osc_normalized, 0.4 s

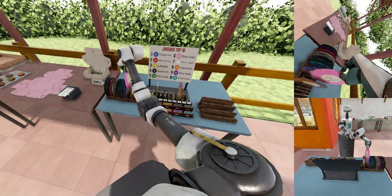R 719 -263 306, 34 -28 -90, 77 63 10, 0, tips 15 43 124, 17 53 125, 7 45 63, -10 42 56, -22 42 51. Base. Head -32 43. Camera 79 -47 680, 60 -38 -70, -52 -85 2

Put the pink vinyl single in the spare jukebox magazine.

[-0.194, -0.286, 0.305, 0.004, -0.019, 0.014, 1.00, 0.000, 0.000, 0.000, 0.000, 0.000, 0.000, 0.000, 0.000, 0.000, 0.000, 0.000, 0.000, 0.000, 0.000, 0.000, 0.000, 0.000, 0.000, 0.000, 0.000]
